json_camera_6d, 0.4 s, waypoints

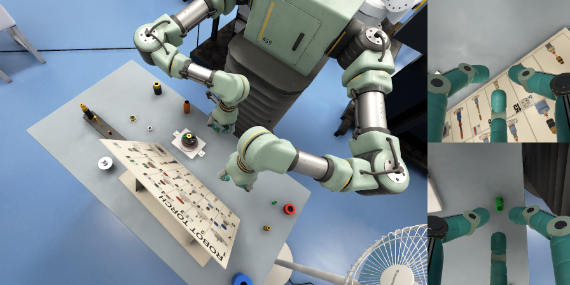R 29 -62 798, -12 41 90, 97 -15 20, 25, tips 0 -20 146, 18 10 147, -18 10 146. L 64 110 630, -14 41 90, 60 76 -25, 24, tips 0 21 146, 17 -10 146, -17 -10 146. Base. Camera 744, 12 -42 -90
{"right": {"position": [0.029, -0.062, 0.798], "rotation": [-0.219, -0.898, 0.382, 0.968, -0.152, 0.198], "gripper": 0.025, "thumb": [0.000, -0.020, 0.146], "index": [0.018, 0.010, 0.147], "middle": [-0.018, 0.010, 0.146]}, "left": {"position": [0.064, 0.110, 0.630], "rotation": [0.789, -0.505, 0.351, 0.599, 0.760, -0.253], "gripper": 0.024, "thumb": [0.000, 0.021, 0.146], "index": [0.017, -0.010, 0.146], "middle": [-0.017, -0.010, 0.146]}, "base": [0.000, 0.000, 0.000]}

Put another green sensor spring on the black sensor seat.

{"right": {"position": [0.030, -0.062, 0.799], "rotation": [-0.220, -0.897, 0.383, 0.968, -0.153, 0.197], "gripper": 0.025, "thumb": [0.000, -0.020, 0.146], "index": [0.018, 0.009, 0.146], "middle": [-0.018, 0.009, 0.146]}, "left": {"position": [0.102, 0.150, 0.626], "rotation": [0.790, -0.510, 0.339, 0.601, 0.755, -0.263], "gripper": 0.024, "thumb": [0.000, 0.021, 0.146], "index": [0.017, -0.010, 0.147], "middle": [-0.017, -0.010, 0.146]}, "base": [0.000, 0.000, 0.000]}
